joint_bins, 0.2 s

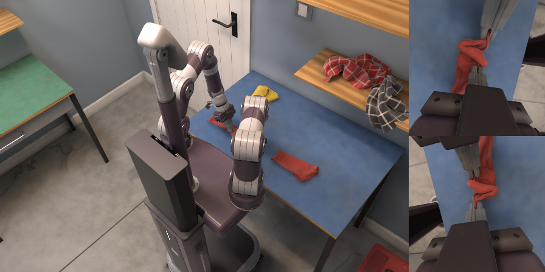R joints -32 7 73 67 45 28 -96, 360 87 811, -1 38 -92, 100 -1 -1, 4. L joints 13 27 34 108 55 26 -156, 366 176 799, 0 -37 -93, -100 1 0, 3. Torso joints 655. Base. Camera -427 -601 2066, 41 51 -76, 71 -70 -9

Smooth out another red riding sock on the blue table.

127 129 126 128 126 128 131 0 126 125 129 130 130 128 128 9 128 128 128 128
